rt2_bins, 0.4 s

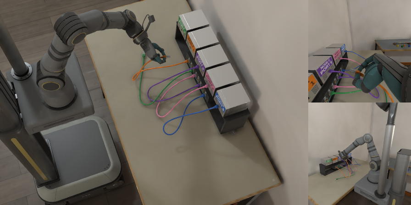R 506 -38 1006, 71 -24 -66, -29 -96 3, 2, tips 15 29 91, 15 49 92, 5 38 53. Base. Camera 129 -837 2351, 18 41 -89, 94 -35 2

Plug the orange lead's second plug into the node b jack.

0 170 152 101 125 118 208 255 128 128 128 128 128 128 128 128 128 128 128 128
